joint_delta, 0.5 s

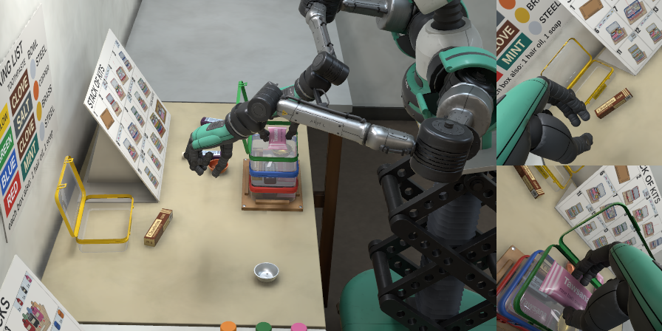R joints 114 -5 -95 91 68 -101 89, 449 120 162, 0 -28 -96, 100 -3 1, 36, tips 15 22 124, 24 73 125, 6 72 125, -10 42 56, -22 42 51. L joints 120 72 -102 94 94 -54 4, 597 339 206, 9 -4 -100, -94 32 -10, 15, tips 15 -32 124, 24 -62 125, 7 -62 125, -10 -40 66, -22 -39 59. Torso joints 202. Base. Camera 524 1693 1075, 0 -84 -54, -100 0 1

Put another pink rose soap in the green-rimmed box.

R454498497498457489505485t502521495i499489498m499489497r500500501l501499501 L501500501500500498500501t500500500i500500500m500500500r500500500l500500500 T499 B500500500
